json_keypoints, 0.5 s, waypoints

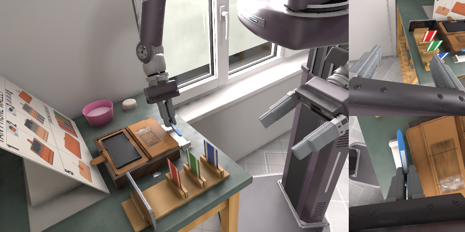R 400 89 63, -14 39 -91, 92 38 2, 10. L 177 357 194, 85 20 -49, 19 -98 -6, 94. Base. Camera 359 706 499, 3 -83 -56, -99 4 -12
{"right": {"points": [416.3, 42.9, 172.3, 386.1, 83.7, 62.6, 413.5, 95.0, 63.2]}, "left": {"points": [75.6, 333.1, 253.4, 188.3, 301.0, 190.8, 166.1, 412.6, 197.5]}, "base": [0.0, 0.0, 0.000]}

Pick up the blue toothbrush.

{"right": {"points": [491.2, -15.8, 196.8, 504.9, 42.7, 92.4, 524.6, 39.9, 95.4]}, "left": {"points": [75.7, 332.5, 253.5, 188.4, 300.6, 190.9, 166.1, 412.2, 197.7]}, "base": [-0.1, 0.1, 0.000]}
